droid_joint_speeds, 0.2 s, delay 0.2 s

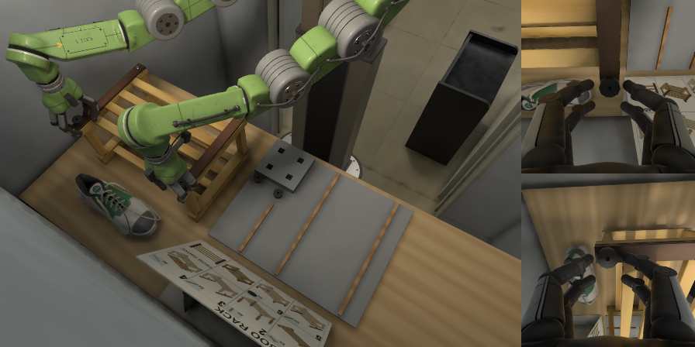R joints 24 33 36 35 133 130 -71, 601 -429 212, 0 0 -100, -100 -1 0, 40, tips 18 -28 147, 18 28 147, -18 28 147, -18 -28 147. L joints -27 48 9 47 132 131 67, 610 -72 211, 0 0 -100, 3 100 0, 41, tips 18 28 147, 18 -28 146, -18 -28 147, -18 28 146. Torso joints 832. Base. Camera 822 372 1024, -38 -31 -87, -57 82 -4

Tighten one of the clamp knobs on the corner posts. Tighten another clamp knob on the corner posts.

[0.00, 0.00, 0.00, 0.00, 0.00, 0.00, 0.00, 0.73, 0.000, 0.026, 0.000, 0.000, -0.024, 0.000, 0.000, -0.025, 0.000, 0.000, 0.025, 0.000, 0.00, -0.01, 0.01, 0.00, 0.00, 0.00, 0.00, 0.73, 0.000, -0.031, 0.000, 0.000, 0.025, 0.000, 0.000, 0.026, 0.000, 0.000, -0.025, 0.001, 0.000, 0.000, 0.000, 0.00]
